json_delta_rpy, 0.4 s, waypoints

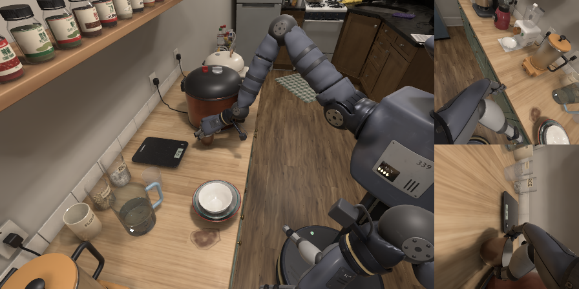R 363 -641 59, -6 -63 -77, 100 -9 0, 65, tips 15 6 124, 24 85 125, 6 86 125, -10 40 66, -22 39 60. L 558 -13 263, 7 -74 -67, -80 -45 40, 96, tips 15 12 123, 21 -106 124, 4 -106 125, -13 -107 122, -28 -104 102. Camera 738 80 723, -38 -64 -67, -84 54 -3

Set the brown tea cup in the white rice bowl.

{"right": {"position": {"x": -0.1, "y": 0.0, "z": 0.4}, "grip": 0.49, "thumb": {"thumb_x": 1.0, "thumb_y": 23.0, "thumb_z": -1.9}, "index": {"index_x": -1.2, "index_y": -10.7, "index_z": -1.0}, "middle": {"middle_x": 0.1, "middle_y": -11.7, "middle_z": -2.2}, "ring": {"ring_x": 0.1, "ring_y": -0.1, "ring_z": -5.2}, "little": {"little_x": 1.1, "little_y": 1.0, "little_z": -4.9}}, "left": {"position": {"x": -0.1, "y": 0.0, "z": 0.0}}}
